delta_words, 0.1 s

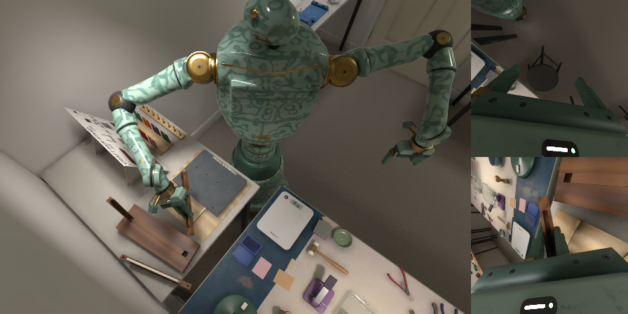R -186 1019 336, 48 78 -40, -84 54 3, 19. L 640 940 521, 0 100 0, 100 0 -3, 110. Base. Camera 1156, 0 87 50, 100 0 0

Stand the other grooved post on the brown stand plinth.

R up 1 near 9 tipaway 5 cw 7 tipright 4 close 19 L right 0
